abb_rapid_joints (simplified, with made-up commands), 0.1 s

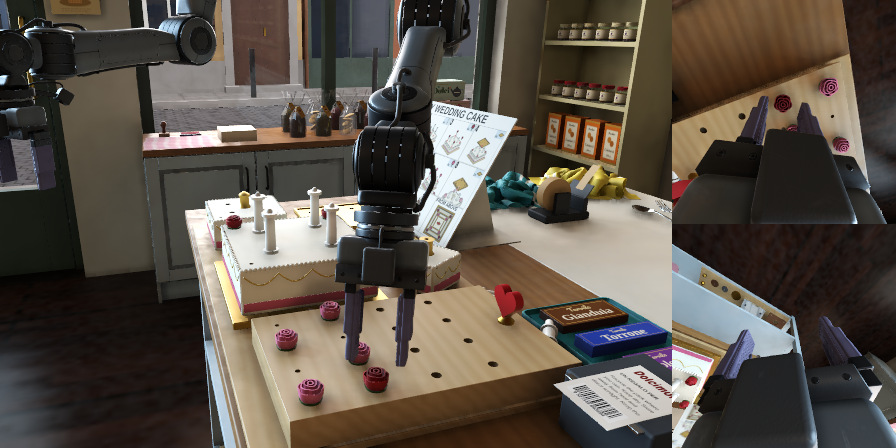R joints 14 3 11 78 -5 -93 -6, 508 -332 946, 0 0 -100, 0 -100 0, 94. L joints 25 5 12 46 2 -55 1, 593 373 855, 28 8 -96, 28 -96 0, 44. Torso joints 647. Base. Camera 1091 589 1182, -84 -45 -32, -47 88 0
T_ROB_R: MoveAbsJ [14.0,2.6,11.2,78.3,-5.4,-92.6,-6.1], v10, fine, tool0;
T_ROB_R: g_MoveTo 94.0;
T_ROB_L: MoveAbsJ [25.1,4.9,11.7,46.1,2.4,-54.6,1.1], v10, fine, tool0;
T_ROB_L: g_MoveTo 43.7;
Set_torso [647.5];
Set_base [0.0,0.0,0.0];

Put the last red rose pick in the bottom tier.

T_ROB_L: MoveAbsJ [27.9,5.5,11.6,38.7,2.2,-50.0,1.3], v300, fine, tool0;
T_ROB_L: g_MoveTo 44.2;
Set_base [0.0,-0.1,0.0];
